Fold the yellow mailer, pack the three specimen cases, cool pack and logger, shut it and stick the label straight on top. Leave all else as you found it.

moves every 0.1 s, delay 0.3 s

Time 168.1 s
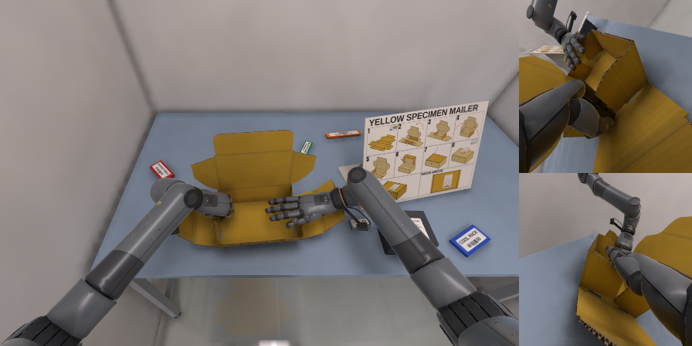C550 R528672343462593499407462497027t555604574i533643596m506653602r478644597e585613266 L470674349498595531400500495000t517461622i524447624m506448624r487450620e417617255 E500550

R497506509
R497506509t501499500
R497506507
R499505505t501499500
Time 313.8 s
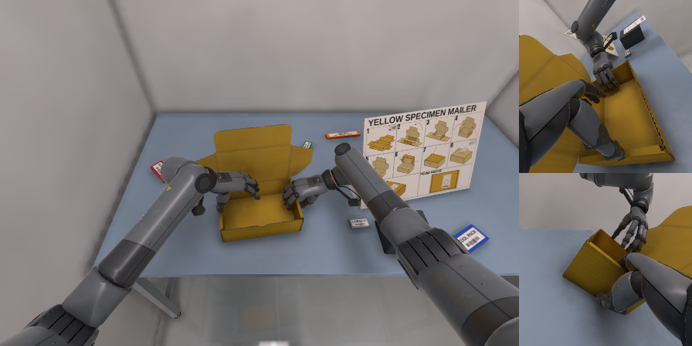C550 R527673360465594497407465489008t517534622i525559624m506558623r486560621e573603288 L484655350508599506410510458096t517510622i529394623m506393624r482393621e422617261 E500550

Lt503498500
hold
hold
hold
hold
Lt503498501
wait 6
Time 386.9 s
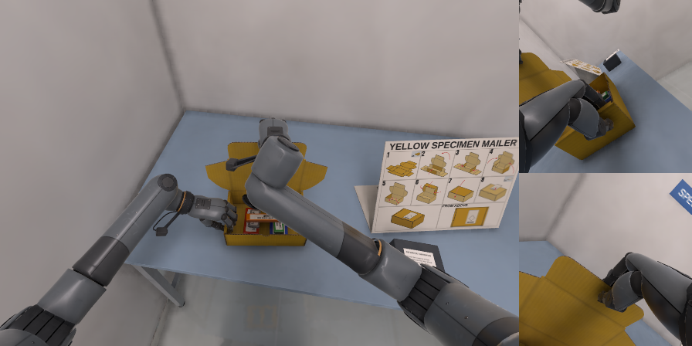C551 R505614367501591542501458591000t516536623i524550625m506551623r487552621e573612274 L475670336534594500406534501004t517464623i524444625m506444625r486441620e414614257 E500550

R500506481519500500500
R500509483516500499500
R500512484516500499500
R500516485516500499500
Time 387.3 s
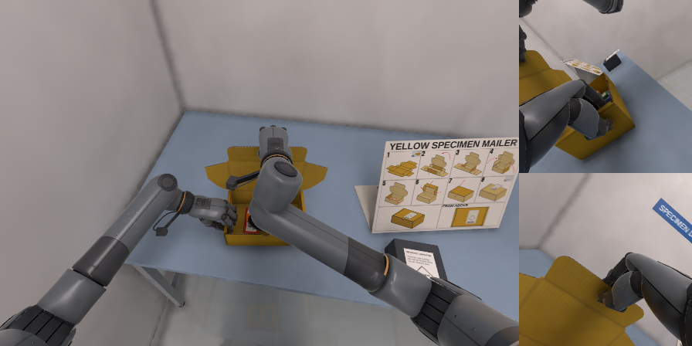C550 R504615361500578563501437578000t516536623i524550625m506551623r487552621e579615266 L475670336534594500406534501004t517464623i524444624m506444625r486441620e414614258 E500550

R500520486516500499500
R500523492516500500500
R500524498516499500500
R500525503515499499500
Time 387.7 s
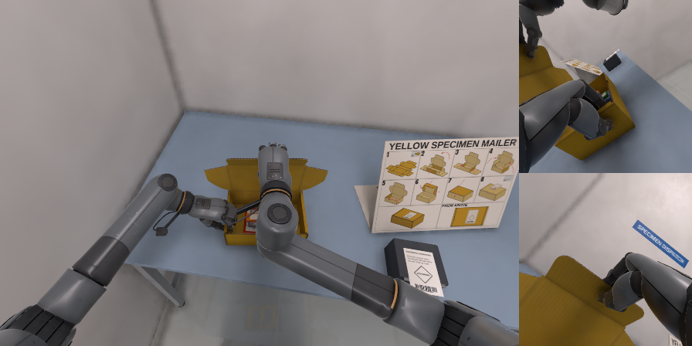C550 R504618354501560580501420560000t516538623i524551625m506552623r487553621e583616260 L475670337534594500406534501004t517465623i524444624m506444625r486441620e414614258 E500550

R500524506515500499500 L499503500
R500523507515500500500
R500522509514500500500
R500523511514500499500 L500502500
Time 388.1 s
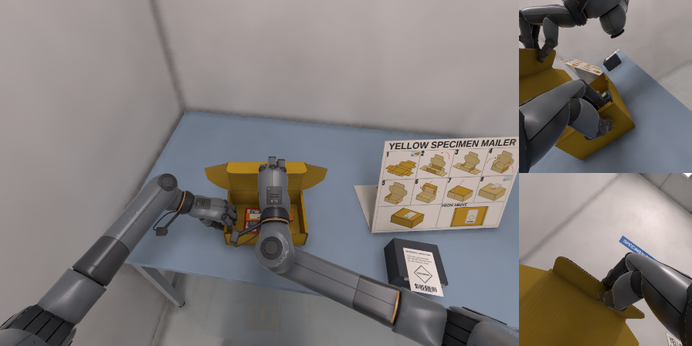C550 R504625354501539592500408539000t516537623i524551625m506552623r487552620e583616261 L475670337534594500406534501004t517464623i524444624m506444625r486441620e414614258 E500550

R500525514514500499500
R500522512510500499500
R500515507503500500500
Rt504523490i498478491m500490496
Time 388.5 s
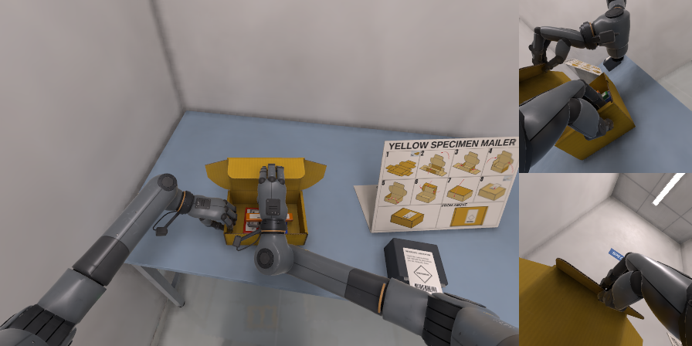C550 R504630357501517599500401517000t517538623i524553626m506554624r487553621e576615268 L475670337534594500406534501004t517464623i524444624m506444625r486441620e414614258 E500550

hold
Ri498477490
R499505500494500499500t502512496i499488496m500495498r500497499
R498500497491500499500t500501500i500501500m500501500r500501500
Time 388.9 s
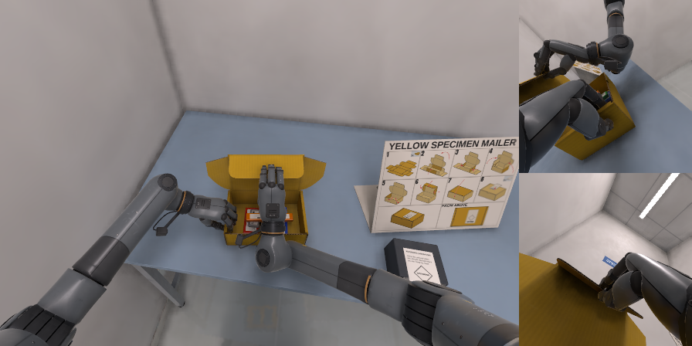C550 R504632359500508600501400508000t517538623i524555626m506556625r487554621e573615270 L475670337534594500406534501004t517464623i524444624m506444625r486441620e414614258 E500550

R498494494488499500500t500499500i500501500
R498488492485499501500t500499500i500501500m500502500r500502500
R499484492484500500500t500498500i500501500m500502500r500502500
R500483493484501500500t500497500i500502500m500503500r500503500
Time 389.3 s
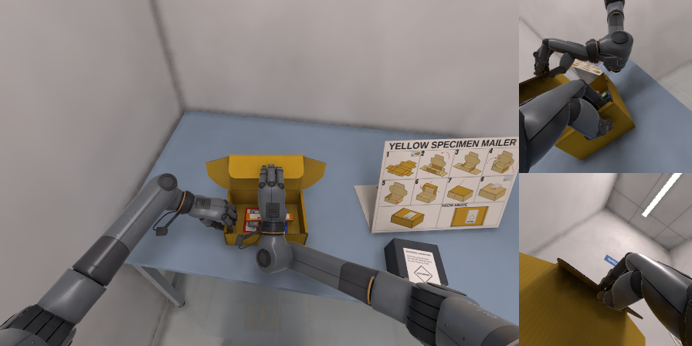C550 R504631358500514599500401514003t517537623i524557627m506557625r487555621e577615267 L475670336534594500406534501004t517464623i524444625m506444625r486441620e414614258 E500550

R500483495484501500500t500491500i501510498m500508499r499507499
R500483497483500500500t500486501i502516498m500512500r499513499e506500490
R500483491485500500500t500484501i501515499m500512500r499515499e506501490 Lt504476490m500510495
R500482479489500500500t500490500i501509499m500509500r499511500
